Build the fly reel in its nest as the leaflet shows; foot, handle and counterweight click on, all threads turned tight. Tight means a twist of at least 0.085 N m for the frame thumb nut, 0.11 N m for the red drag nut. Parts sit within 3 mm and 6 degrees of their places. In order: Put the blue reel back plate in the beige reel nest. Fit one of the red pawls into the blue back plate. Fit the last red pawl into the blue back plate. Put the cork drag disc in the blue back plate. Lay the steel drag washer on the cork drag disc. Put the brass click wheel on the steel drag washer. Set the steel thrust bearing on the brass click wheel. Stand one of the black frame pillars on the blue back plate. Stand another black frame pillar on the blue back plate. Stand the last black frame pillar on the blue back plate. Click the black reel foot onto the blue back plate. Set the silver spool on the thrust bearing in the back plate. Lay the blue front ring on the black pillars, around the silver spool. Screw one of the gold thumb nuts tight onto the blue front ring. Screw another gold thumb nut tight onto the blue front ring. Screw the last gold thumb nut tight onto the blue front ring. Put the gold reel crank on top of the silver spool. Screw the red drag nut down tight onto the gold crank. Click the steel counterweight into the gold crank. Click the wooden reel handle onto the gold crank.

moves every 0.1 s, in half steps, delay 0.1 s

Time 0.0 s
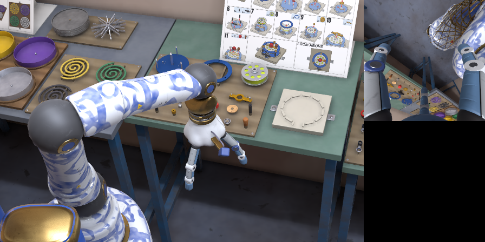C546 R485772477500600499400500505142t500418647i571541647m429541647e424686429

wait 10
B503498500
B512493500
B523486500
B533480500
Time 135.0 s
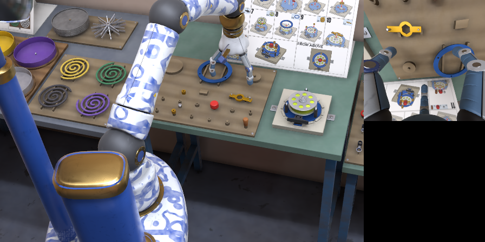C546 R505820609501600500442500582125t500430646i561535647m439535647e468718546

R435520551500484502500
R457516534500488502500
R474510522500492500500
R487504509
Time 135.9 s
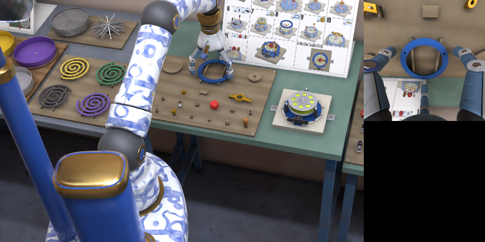C546 R490825620500600500432500574125t500430646i561535647m439535647e462724553

hold
R500502500
R500508500
R500514500
R500520500t500504500i498499500m502499500
R500518500t500507500i496498500m504497500
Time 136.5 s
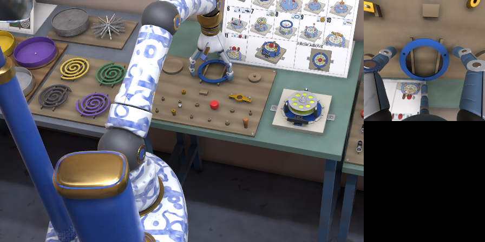C546 R490827620500600500432500574125t500430646i561535647m439535647e462725554

R500512500
R500504500502500500500t500503500i496497500m504497500
Ri496497500m504498500
Rt500501500i496497500m504498500
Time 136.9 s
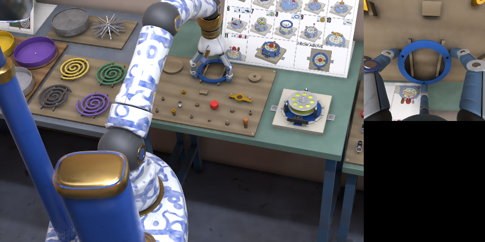C546 R490829620500600500432500574114t500436646i557533647m443532647e463726554

Rt500502500i495498500m505498500
Rt500501500i500501500m501500500
Rt500502501i495498501m505497501
Ri495497501
Rt500503501i493496501m506497501
Ri494497500
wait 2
R502494498
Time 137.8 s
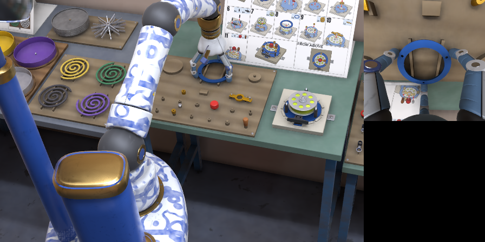C546 R490829620500600500432500574110t500436647i555531646m445531647e463726554

R506486495
R519472486
R532458475
R550448460
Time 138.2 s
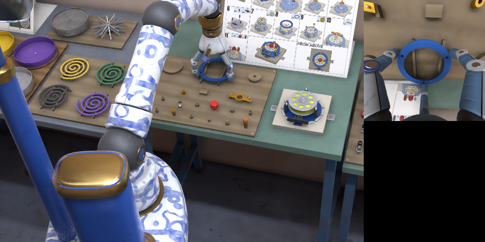C546 R491827619500600500432500574110t500436647i555531646m445531647e463724553

R565444447
R573450440
R577460438498500500500
R579476438i495497501
